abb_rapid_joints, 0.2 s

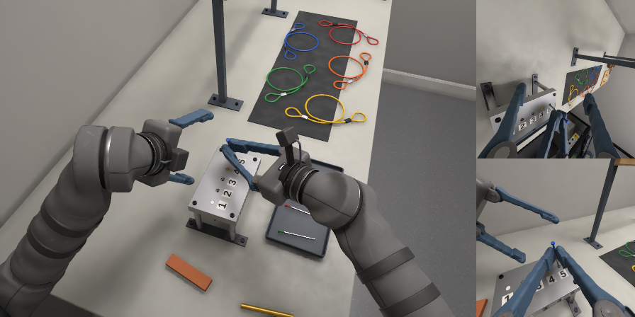R joints 51 15 -62 78 -99 36 -60, 624 165 155, 28 91 -30, 96 -26 13, 2. L joints 21 19 -15 123 152 115 75, 593 232 159, 71 1 -71, 71 1 71, 124. Camera 282 -23 650, 53 27 -80, 45 -89 0
T_ROB_R: MoveAbsJ [50.7,14.8,-61.5,78.4,-98.6,36.2,-60.4], vmax, fine, tool0;
T_ROB_R: g_MoveTo 2.0;
T_ROB_L: MoveAbsJ [20.8,19.3,-15.3,122.9,151.7,115.5,75.2], vmax, fine, tool0;
T_ROB_L: g_MoveTo 124.0;

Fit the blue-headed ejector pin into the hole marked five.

T_ROB_R: MoveAbsJ [50.9,13.6,-60.2,75.0,-94.4,39.5,-61.5], vmax, fine, tool0;
T_ROB_R: g_MoveTo 0.0;
